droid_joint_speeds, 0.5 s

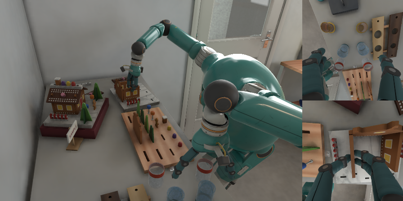R joints 136 83 -104 115 100 -71 131, 504 -240 77, 17 3 -99, 28 -96 2, 3, tips 0 -11 145, 12 9 146, -12 10 146. L joints 142 118 -93 104 -73 109 13, 377 492 194, 1 0 -100, 100 -7 1, 126, tips 0 75 145, 12 -74 147, -12 -74 147. Torso joints 378. Base. Camera 594 865 652, -16 -85 -51, -99 17 3

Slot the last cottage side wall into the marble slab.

[-0.04, -0.01, -0.01, 0.01, -0.04, 0.04, 0.02, 1.00, 0.000, 0.000, 0.000, 0.000, -0.003, -0.001, 0.000, 0.001, 0.002, 0.00, 0.00, 0.00, 0.00, 0.00, 0.00, 0.00, 0.00, 0.000, 0.000, 0.000, 0.000, 0.000, 0.000, 0.000, 0.000, 0.000, 0.000, 0.000, 0.000, 0.000]
